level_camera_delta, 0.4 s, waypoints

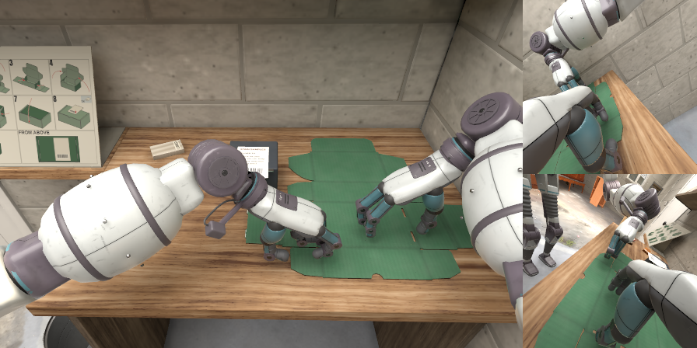R 266 518 443, 2 100 1, -100 2 3, 83, tips 21 7 153, 30 110 154, 6 111 154. L 72 540 388, 14 99 0, -99 14 3, 25, tips 24 -26 134, 25 -89 135, 8 -55 93. Base. Camera 1379, -1 65 76, 100 1 0

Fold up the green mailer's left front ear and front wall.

R501528530500499499502t500499500i500501500m501499500 L505522514500500500501t500499501i500500500m500500500 B500500500
